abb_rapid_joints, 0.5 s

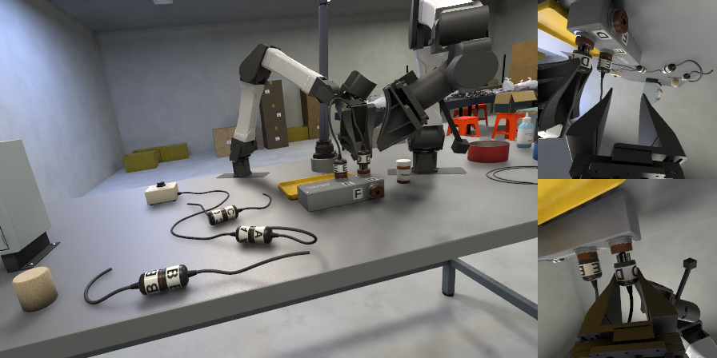R joints 79 21 104 5 142 34, 265 146 101, 86 31 -40, -34 94 0, 31. L joints -4 3 108 70 30 -91, 351 192 140, 4 -87 -50, 100 5 0, 47. Camera 977 197 250, -89 -38 -26, -36 92 -12
T_ROB_R: MoveAbsJ [79.4,21.0,104.4,5.3,142.1,34.3], vmax, fine, tool0;
T_ROB_R: g_MoveTo 30.6;
T_ROB_L: MoveAbsJ [-3.6,3.5,107.6,70.0,29.8,-91.2], vmax, fine, tool0;
T_ROB_L: g_MoveTo 46.7;

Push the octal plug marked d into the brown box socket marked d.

T_ROB_R: MoveAbsJ [79.3,21.1,104.9,4.6,141.7,34.4], vmax, fine, tool0;
T_ROB_R: g_MoveTo 20.6;
